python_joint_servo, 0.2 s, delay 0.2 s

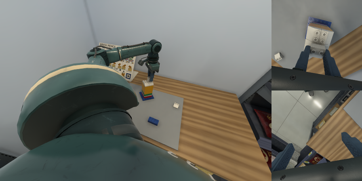R joints 112 35 -80 113 -63 103 -97, 346 -102 388, 0 0 -100, 0 100 0, 110. L joints 55 76 -51 89 82 -94 -4, 428 491 182, -1 0 -100, 25 97 -1, 30. Torso joints 500. Base. Head 60 43. Camera 70 72 573, 36 63 -69, 87 -50 0
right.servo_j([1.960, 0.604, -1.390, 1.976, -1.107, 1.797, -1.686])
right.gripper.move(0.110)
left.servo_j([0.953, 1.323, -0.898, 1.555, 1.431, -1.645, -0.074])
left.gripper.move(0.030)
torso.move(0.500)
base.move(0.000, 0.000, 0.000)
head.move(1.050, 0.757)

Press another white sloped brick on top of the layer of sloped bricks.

right.servo_j([1.958, 0.600, -1.393, 1.972, -1.110, 1.796, -1.687])
left.servo_j([0.966, 1.323, -0.958, 1.543, 1.435, -1.599, -0.077])
left.gripper.move(0.000)
head.move(1.048, 0.757)
